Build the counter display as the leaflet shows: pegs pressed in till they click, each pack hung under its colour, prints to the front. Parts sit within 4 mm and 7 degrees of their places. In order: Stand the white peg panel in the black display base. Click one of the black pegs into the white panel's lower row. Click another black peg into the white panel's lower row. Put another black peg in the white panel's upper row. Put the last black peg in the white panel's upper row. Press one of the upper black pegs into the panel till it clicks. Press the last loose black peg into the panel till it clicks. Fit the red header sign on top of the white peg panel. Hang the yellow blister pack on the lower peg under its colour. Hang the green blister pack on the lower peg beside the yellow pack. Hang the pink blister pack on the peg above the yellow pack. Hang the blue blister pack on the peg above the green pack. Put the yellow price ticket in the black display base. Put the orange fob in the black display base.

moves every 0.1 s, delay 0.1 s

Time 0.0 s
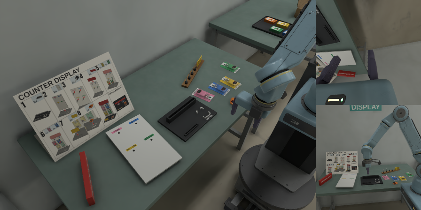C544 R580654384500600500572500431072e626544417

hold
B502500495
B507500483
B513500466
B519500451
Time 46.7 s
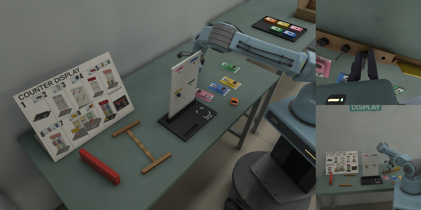C544 R547711529482598498492500600014e562618462

R500483500501500501500
R499481500504502505500
R498484499507504509500
R499485497510506511500
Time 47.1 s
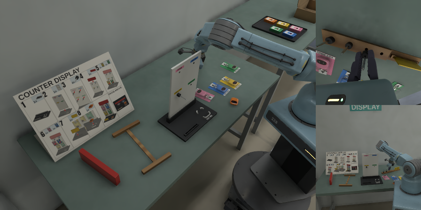C544 R547704529475597504495495600014e562611459

R499484495512507513500
R500484491512507513500
R501484488512506513500e496485475
R502484484512506513500
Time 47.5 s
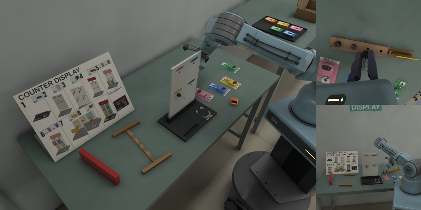C544 R547697526458588523507478597014e561603449

R503485480512507513500
R504485476513507512500
R504486473513506512500
R504488471512505512500
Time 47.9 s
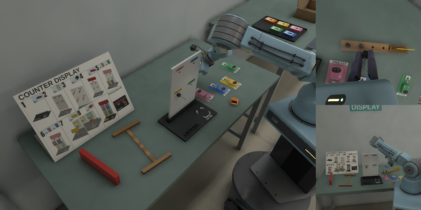C544 R549691515446573542522464591014e559600435

R505489468512505511500
R505491465512505511500
R504493464512504512500
R503494463513504512500
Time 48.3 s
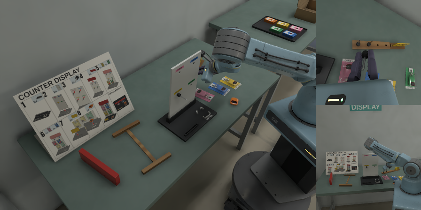C544 R551687501439555557535454581014e557604417

R502494461513503512500
R501495458513502512500
R500495457513502513500
R497494453513501513500
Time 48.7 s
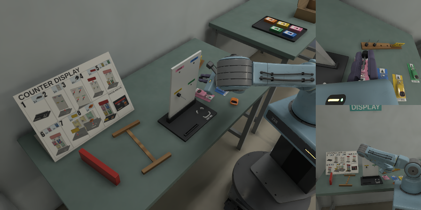C544 R553684483434531568547447570014e559617391

R494493452513500514500e524534430
R491490451513498515500e530530433
R488487455512496515500e532526443
R484485464510494515500
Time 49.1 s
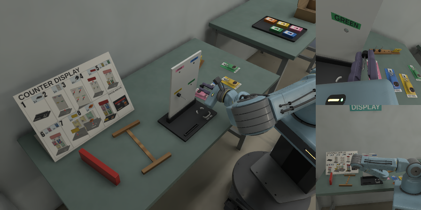C544 R550680462428504570557446562014e571629364

R482485475509492514500
R482491493506494511500
R485497505503496507500
R491499507
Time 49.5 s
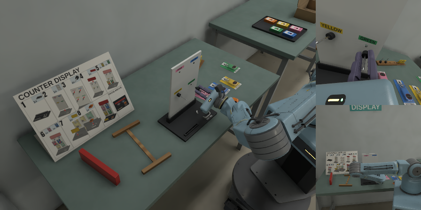C544 R543675458424485563561450562014e575638358

R497500502
hold
hold
R497499503499500499500
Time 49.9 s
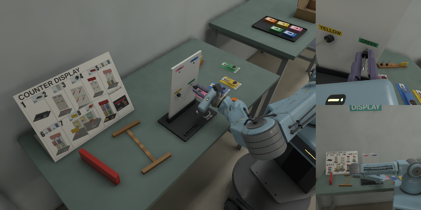C544 R542675458423485562560450562014e575638358

R495499506498499498500
R494499507
R495500505
R496500504
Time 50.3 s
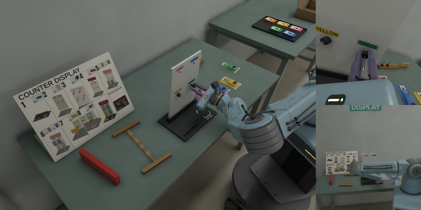C544 R540675460423487562559450563014e573636361

R495500505499501501500
R495501504498505505500e497494504
R496501504496509510500e498492501
R496501504492507512500e498491503
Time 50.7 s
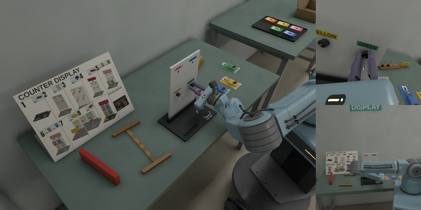C544 R539675461428484568567457561014e572635362

R496501504489502511500e495491505
R497501505487492510500
R498501505486483508500e489507516
R498502504486485509500
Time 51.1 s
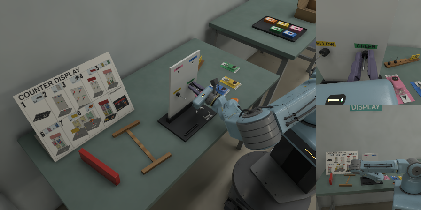C544 R538675462423486563564479574014e570635365

R498502504487494510500
R497502503489503510500
R497501503491510509500
R496501503493510506500
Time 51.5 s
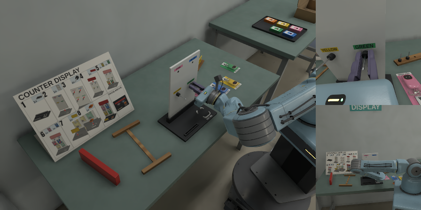C544 R539676462427485566567500574014e570632366

R497501503495504504500
hold
hold
hold
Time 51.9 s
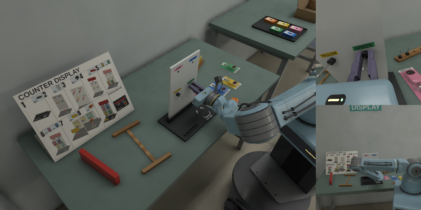C544 R539676462429485569569506572014e570630366

R497500503500500500512
R500499502
R502499499
R502500499
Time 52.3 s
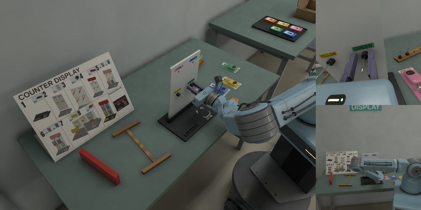C544 R539675463429485569569506572026e570630366

hold
hold
hold
R507500493e504499494
R514500486e508497487
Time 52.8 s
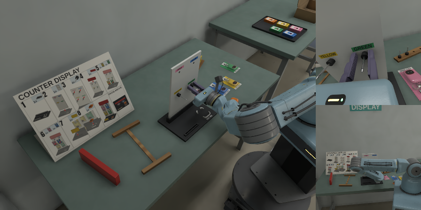C544 R539675462429485569569506572026e571630364

R519501482497502497500
R521504482494503494500
R521509485491505491500
R518514491488507489500
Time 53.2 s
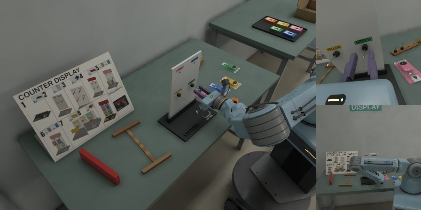C544 R548677455431494572572505570026e575622359

R515519504487508489500
R513523516487508489500e483476533
R512523527486508489500
R512520536486507489500
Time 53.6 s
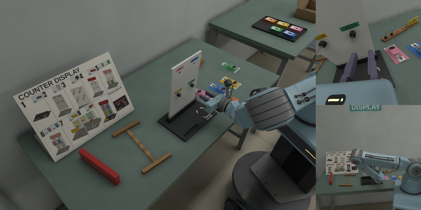C544 R554685458440519578580504560026e569611372

R513516541485506490500
R514511543484506491500e483469574
R513506543484506491500e492462577
R511503543484505491500e501460575
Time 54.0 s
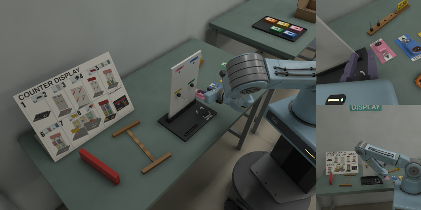C544 R560691476452544576586504551026e561599401

R507500543484505492500e510459572
R504498543483504492500
R498497541482503493500
R493496541483503493500
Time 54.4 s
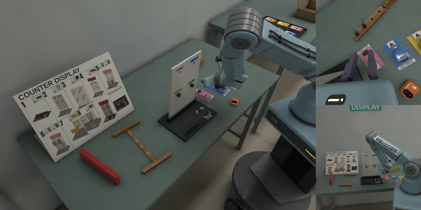C544 R562691494465567565590504544026e567582431

R488497537483503493500
R485499533483502493500
R484500528484501493500
R483502523484501493500
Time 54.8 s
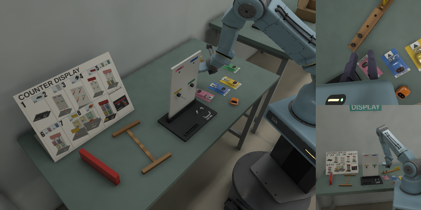C544 R555690510475584548592505540026e578574453

R483504518484502493500
R484505515484502493500
R486505510483501493500e521511543
R490506506482502492500e516516537
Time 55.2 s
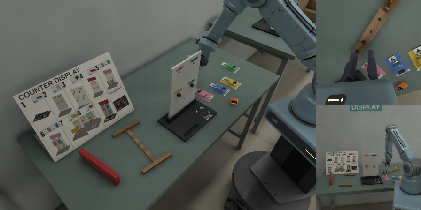C544 R548692518486595528593503537026e588576473

R493507502482502492500e511519532
R496508500483501492500
R499511499488501494500
R500515499493501497500
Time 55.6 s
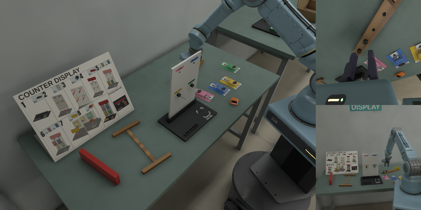C544 R545694519498600504594501535026e591584484

R500511499
hold
hold
R500508499
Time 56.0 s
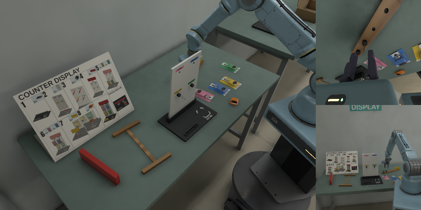C544 R545698519499600500594501534026e590587486

R500516499
R499524498500501499500
R499526499500501499496
R499523499
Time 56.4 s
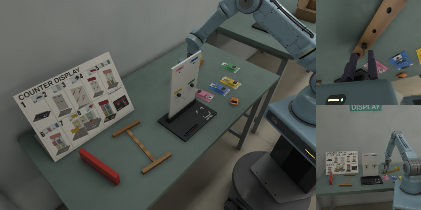C544 R545706518500600500594500533026e587593487

R499515499
R498507499
R498502499
hold
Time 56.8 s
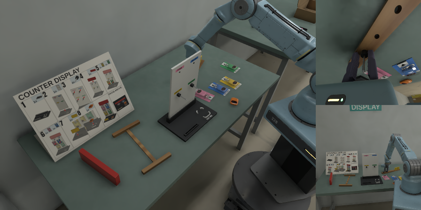C544 R545711518500600500594500533022e586597488

R499500500500500500478
hold
hold
hold
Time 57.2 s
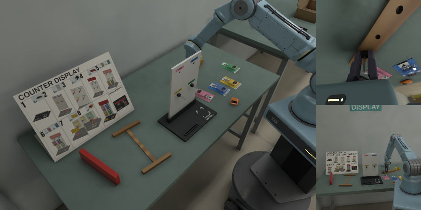C544 R544711518500600500594500533015e586597488

hold
hold
hold
hold
R500491500
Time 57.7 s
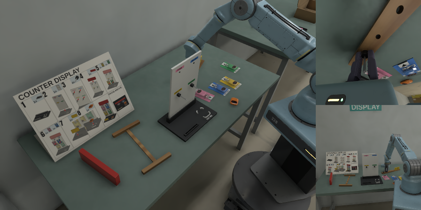C544 R544711518500600500594500533014e586597488

R501482499501500501500
R505479497506500502500
R510480495512501503500
R517480488516501505500
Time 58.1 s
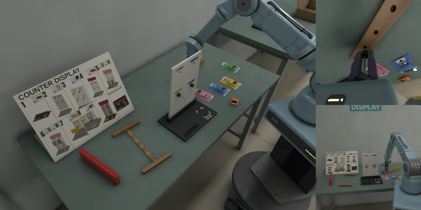C544 R546704517498600506594500533014e587587482

R524480482516501507500
R527480477516500507500
R527480474515500507500
R523480471514499507500
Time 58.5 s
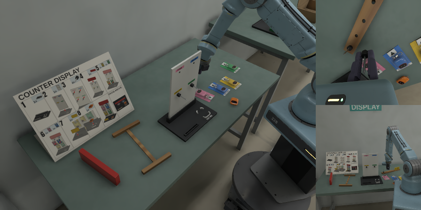C544 R556696509488595529595502532014e583573461

R520479471513499506500e487486443
R515478469513499506500e490488444
R510477467512499507500e492491443
R502478466511498507500e495493444
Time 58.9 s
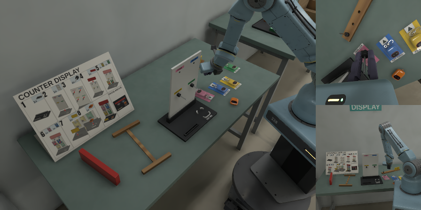C544 R565686496477586546594506534014e579567437

R495478465511498507500e499494444
R489477465511498507500
R483477466510498508500
R478478467509497509500
